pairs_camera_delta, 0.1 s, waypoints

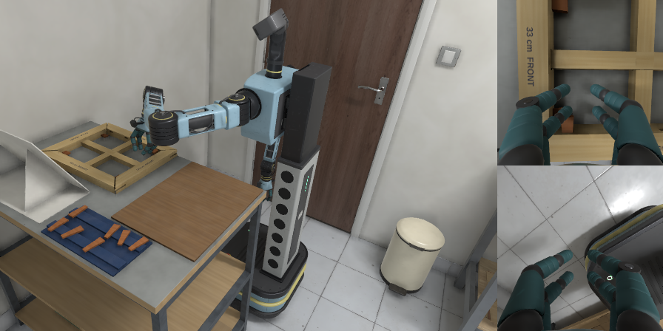R 88 189 2086, -8 85 53, 44 51 -74, 20, tips 19 -18 131, 19 18 131, -19 18 131, -19 -18 131. L -424 -65 1435, -26 92 28, -86 -35 37, 27, tips 19 22 131, 19 -22 131, -19 -19 131, -19 27 131. Base. Camera 1634, 8 -84 -53

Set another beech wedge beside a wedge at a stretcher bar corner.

R: position x=+0 y=+0 z=+0 grip=+1 thumb thumb_x=+0 thumb_y=+0 thumb_z=+0 index index_x=+0 index_y=+0 index_z=+0 middle middle_x=+0 middle_y=+0 middle_z=+0 ring ring_x=+0 ring_y=+0 ring_z=+0 | L: position x=+14 y=-9 z=-19 rotation rx=-0.3 ry=+0.7 rz=+0.5 index index_x=+0 index_y=+0 index_z=+0 middle middle_x=+0 middle_y=+0 middle_z=+1 ring ring_x=+0 ring_y=+0 ring_z=+0 | base forward=+0 left=+0 turn_left=+0.0
